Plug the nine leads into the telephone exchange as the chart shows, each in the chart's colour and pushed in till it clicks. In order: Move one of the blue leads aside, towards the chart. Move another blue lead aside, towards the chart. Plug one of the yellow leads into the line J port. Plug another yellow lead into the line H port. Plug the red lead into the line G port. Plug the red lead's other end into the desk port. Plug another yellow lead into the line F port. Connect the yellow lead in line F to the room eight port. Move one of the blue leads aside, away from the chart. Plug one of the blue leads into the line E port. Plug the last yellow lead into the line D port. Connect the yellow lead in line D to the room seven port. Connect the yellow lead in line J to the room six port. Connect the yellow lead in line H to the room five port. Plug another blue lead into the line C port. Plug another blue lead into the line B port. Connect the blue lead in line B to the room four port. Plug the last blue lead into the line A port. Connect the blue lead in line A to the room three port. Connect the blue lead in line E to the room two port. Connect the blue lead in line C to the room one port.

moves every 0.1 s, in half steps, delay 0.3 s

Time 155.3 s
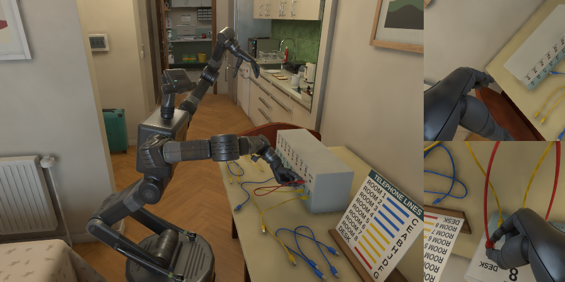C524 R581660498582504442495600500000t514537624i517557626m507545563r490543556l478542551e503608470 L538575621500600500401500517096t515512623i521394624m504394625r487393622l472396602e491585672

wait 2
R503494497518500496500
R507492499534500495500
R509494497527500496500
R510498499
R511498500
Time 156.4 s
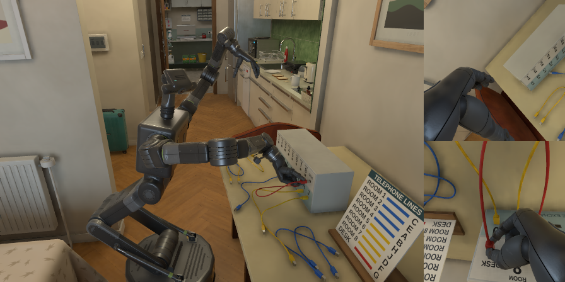C524 R584660498582511444498599517000t514537624i517557626m507545563r490543556l478542551e501609466 L538575621500600500401500517096t515512623i521394624m504394625r487393622l472396602e491585672

hold
hold
R504498499499500499500t505533483i506467481
R508498500500500497500t506538479i507462477
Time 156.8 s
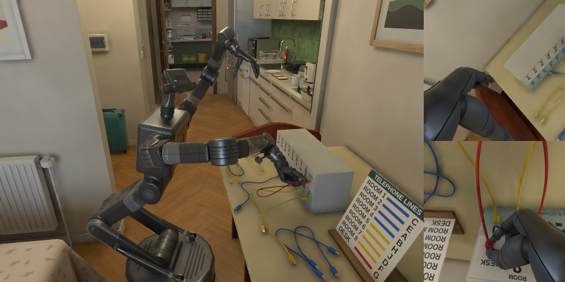C524 R585660498582511444498599517000t514537624i517557626m507545563r490543556l478542551e501609467 L538575621500600500401500517096t515512623i521394624m504394625r487393622l472396602e491585672

R511498500500498497500t507539478i508462476
R511496500500498500500i508461476
R511496500500498503500
R514494500498498504500
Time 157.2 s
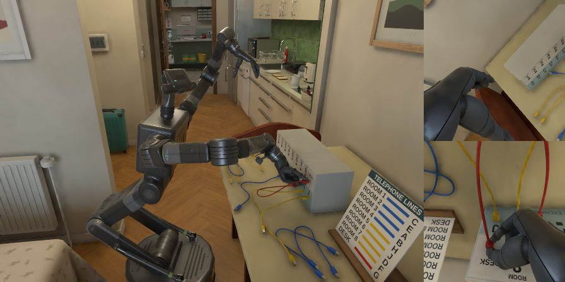C524 R586660498582510444499599516000t514538624i517557626m507545563r490543556l478542551e502610467 L538575621500600500401500517096t515512623i521394624m504394625r487393622l472396602e491585672

R517496500500498503500
R518496499500498503500
Rt505537479
hold
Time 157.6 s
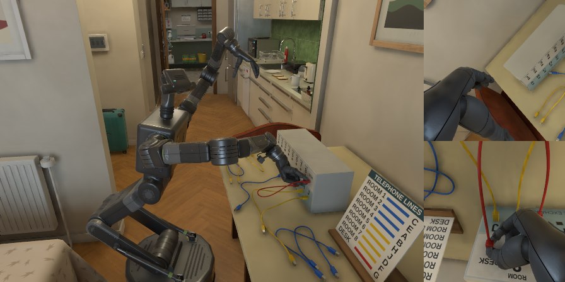C524 R587660498582512444496599516000t515538624i516558626m507545563r490543556l478542551e502610468 L538575621500600500401500517096t515512623i521394624m504394625r487393622l472396602e491585672

hold
R501496499t504535481i507462477
R494498497t503526488i505471485
R494498497t501509497i501489497
R494496497t501500500i500501500
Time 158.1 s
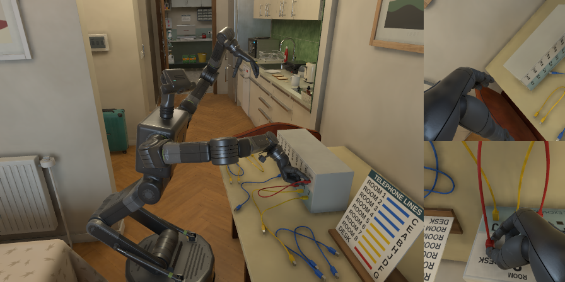C524 R588660498582513444495599516000t515539623i516558626m507545563r490543556l478542551e503610469 L538575621500600500401500517096t515512623i521394624m504394625r487393622l472396602e491585672

Rt501500500i500502500
Rt501499500i500501500
R496498498t501498499i500501499
Rt500494499i499504499m500500502r500499501l500499501
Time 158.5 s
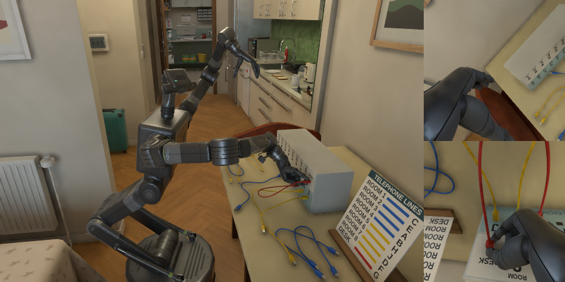C524 R587660498582513445495599516000t514537624i516559626m507545563r490543556l478542551e502610468 L538575621500600500401500516096t515512623i521394624m504394625r487393622l472396602e491585672

Rt500491500i499508499r500499502l500500503
Ri499506500m500499505r500498506l500499504
Ri500502500m500498508r500499504l501498506
Ri500499500m500499505r500499507
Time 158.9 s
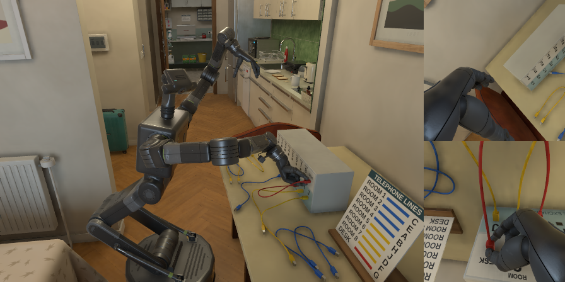C524 R587660498582513445495599516007t515533623i516563625m507545564r490543556l478541551e502610468 L538575621500600500401500516096t515512623i521394624m504394625r487393622l472396602e491585672

Rr500499505l501500502
R494498500m499500502l500500502
R484496507r500500502
R470492515e496488498
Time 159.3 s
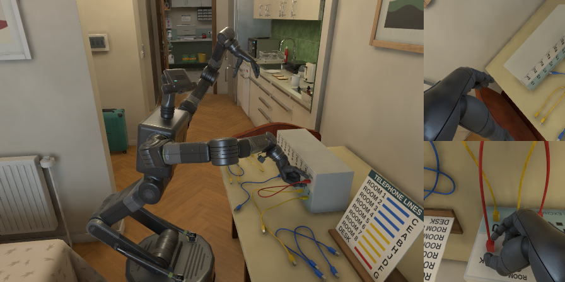C524 R587660498582513445495599516014t515527624i515568625m507544570r490541562l478539557e502610468 L538575621500600500401500517096t515512623i521394624m504394625r487393622l472396602e491585672

R446486519500494500500m500500502l501500501e485476487
R422480519500486500500m500500502
R408474505500478500500
R401476492500472500500
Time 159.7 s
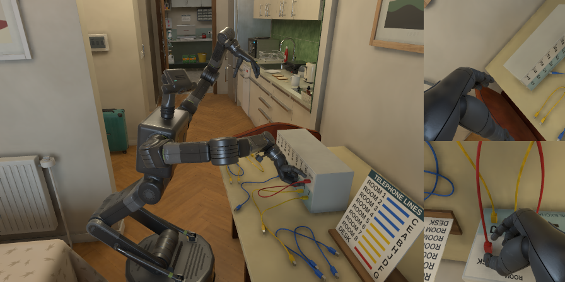C524 R584660500582513445495599516014t515527624i515567625m506543572r490540566l478539559e502609467 L538575621500600500401500516096t515512623i521394624m504394625r487393622l472396602e491585672

R403472485500468500500
R406472485500466500500
R421476487500472500500
R441482490500480500500
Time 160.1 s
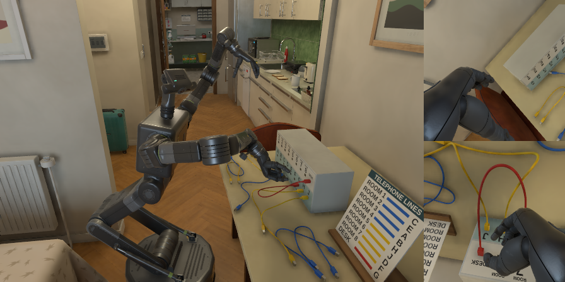C524 R566655502590513458493599515014t515527624i515567625m506543574r490540566l479539560e492604456 L538575621500600500401500517096t515512623i521394624m504394625r487393622l472396602e491585672

R468488495500488500500
hold
hold
hold
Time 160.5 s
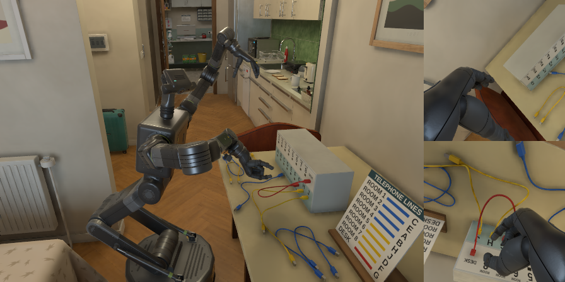C524 R549650500597513478490599513014t515527624i515567625m506543574r490540566l479539560e477603443 L538575621500600500401500517096t515512623i521394624m504394625r487393622l472396602e491585672

B499501500
B496506498
B490515495
B483527491
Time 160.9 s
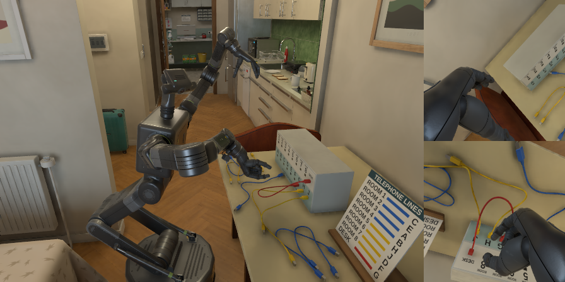C524 R548650501597513480489599513014t515527624i515567625m506543574r490540566l479539560e476603442 L538575621500600500401500516096t515512623i521394624m504394625r487393622l472396602e491585672

B477537489
B472546486
B469550485
B467554483
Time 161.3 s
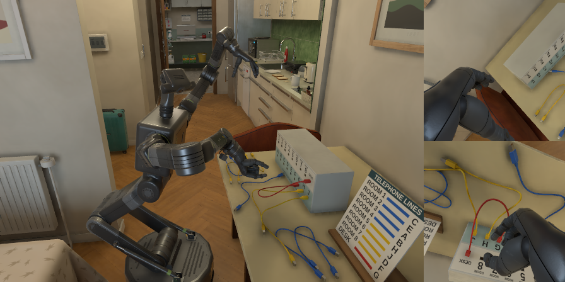C524 R545650504597513478490599513014t515527624i515567625m506543574r490540566l479539560e471603448 L536575624500600501402500518096t515512623i521394624m504394625r487393622l472396602e489585678

B467554483
B468551484
B471546486
B476539488
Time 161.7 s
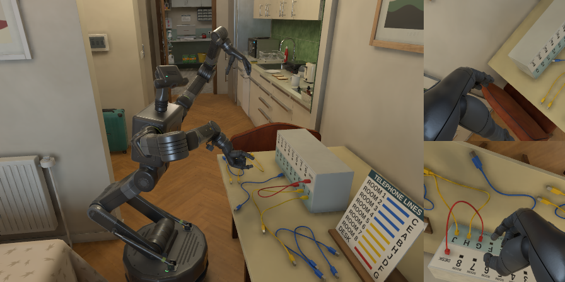C524 R532650524596513474490599513014t515527624i515567625m506543574r490540566l479539560e457603469 L529575644500600500403500522096t515512623i521394624m504394625r487393622l472396602e485585698

B482530491
B489518494
B495507497
hold
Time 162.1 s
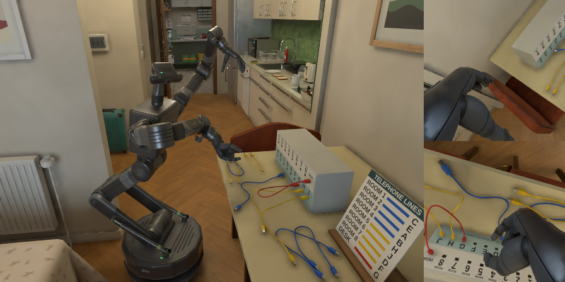C524 R521650543594513469491599513014t515527624i515567625m506543574r490540566l479539560e442603493 L523575664500600500404500527096t515512623i521394624m504394625r487393622l472396602e482584720

hold
hold
hold
hold
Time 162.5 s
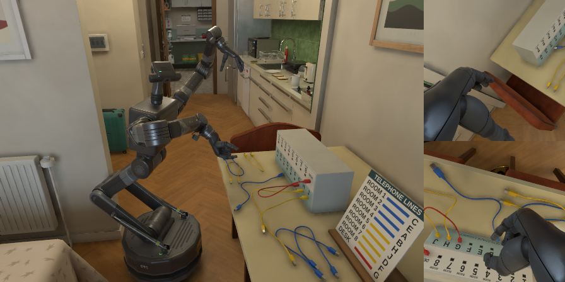C524 R519650545594513469491599514014t515527624i515567625m506543574r490540566l479539560e440604495 L523575666500600500404500528096t515512623i521394624m504394625r487393622l472396602e482584722

hold
hold
hold
R499502502510510498500
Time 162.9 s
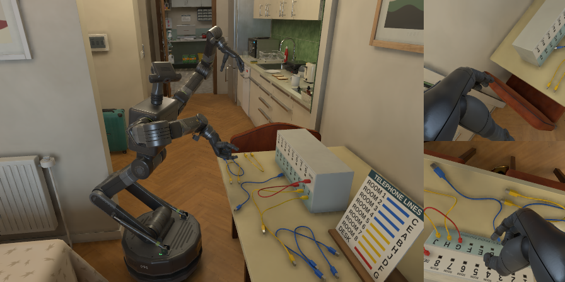C524 R519650545594513469491599514014t515527624i515567625m506543574r490540566l479539560e441603495 L523575666500600500404500528096t515512623i521394624m504394625r487393622l472396602e482585722

R501504506521522494500
R504506511529534490500
R505506512536542488500
R505506512539546488500
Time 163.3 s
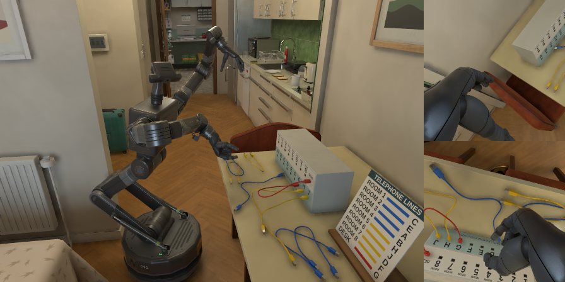C524 R519650545593513466492598517014t515527624i515567625m506543574r490540566l479539560e441604495 L523575666500600500404500528096t515512623i521394624m504394625r487393622l472396602e482585722

R505504509541546488500
R505500509540546486500
R505498509540546486500
R507500511540544486500e521508512
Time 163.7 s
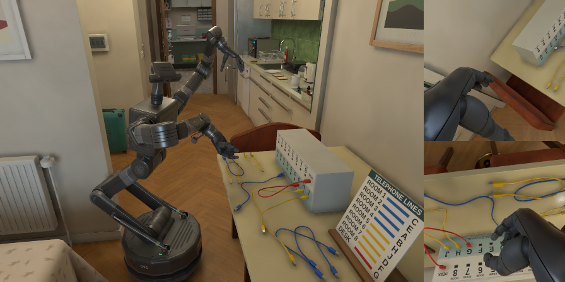C524 R520652547581518444508591541014t515527624i515567625m506543574r490540566l479539560e448606498 L523575666500600500404500528096t515512623i521394624m504394625r487393622l472396602e482585722

R507502511541544485500e518506513
R505502509541546485500
R505502507540546486500
R506506508540546486500
